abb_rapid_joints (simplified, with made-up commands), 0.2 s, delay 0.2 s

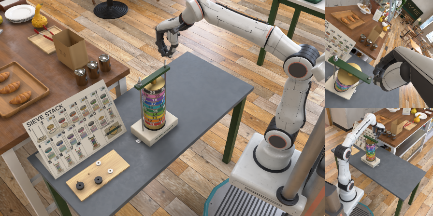R joints -1 -2 85 -28 72 -6, 622 2 442, 0 0 -100, 98 -20 0, 5, tips 22 53 176, 34 79 178, 9 79 178, -15 61 80, -31 59 72. Torso joints 428. Base. Camera 7 1006 1303, 38 -59 -72, -84 -54 0
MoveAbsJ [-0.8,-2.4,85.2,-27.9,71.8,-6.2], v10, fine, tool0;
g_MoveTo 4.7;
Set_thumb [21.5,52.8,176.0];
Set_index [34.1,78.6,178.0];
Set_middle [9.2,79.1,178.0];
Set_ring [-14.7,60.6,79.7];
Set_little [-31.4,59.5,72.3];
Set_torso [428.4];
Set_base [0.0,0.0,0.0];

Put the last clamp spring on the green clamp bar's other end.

MoveAbsJ [-1.5,-3.9,87.9,-27.5,68.0,-3.4], v60, fine, tool0;
g_MoveTo 0.6;
Set_thumb [22.4,61.1,173.8];
Set_index [33.0,74.4,176.3];
Set_middle [8.9,74.4,175.9];
Set_ring [-14.9,61.0,79.5];
Set_little [-30.8,59.4,72.1];
